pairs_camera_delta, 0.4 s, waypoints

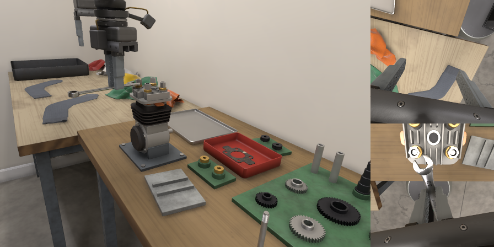R -157 -92 590, -3 93 37, 73 27 -63, 13. L -272 -255 812, -4 93 38, -84 18 -52, 90. Base. Camera 339, 3 -93 -37

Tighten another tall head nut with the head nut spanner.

R: position x=+7 y=-6 z=+13 rotation rx=+0.0 ry=+0.2 rz=-0.2 grip=-13 | L: position x=-1 y=+0 z=+0 | base forward=+0 left=+0 turn_left=+0.0
